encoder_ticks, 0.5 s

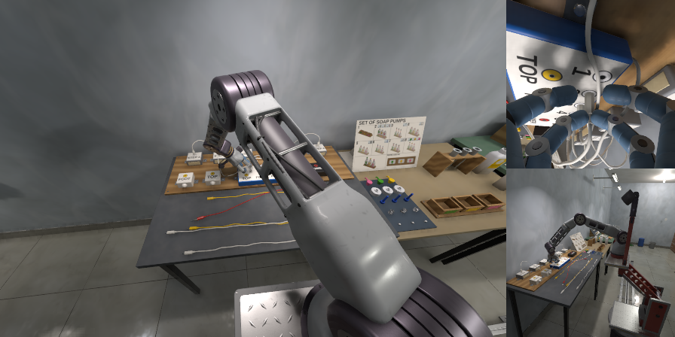R joints -25 65 76 -46 52 37, 879 152 71, 22 -53 -82, 93 38 0, 22, tips 18 -19 131, 18 19 130, -18 7 145, -18 -10 145. Torso joints 518. Base. Head -6 45. Camera 230 182 692, 71 -7 -70, -10 -100 0
1762,2784,2913,1519,2638,2464,22,18,-19,131,18,19,130,-18,7,145,-18,-10,145,518,0,0,2048,1983,2557

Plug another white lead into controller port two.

1764,2775,2922,1529,2633,2453,22,18,-19,131,18,20,131,-18,-4,140,-18,5,138,517,0,0,2048,1982,2556
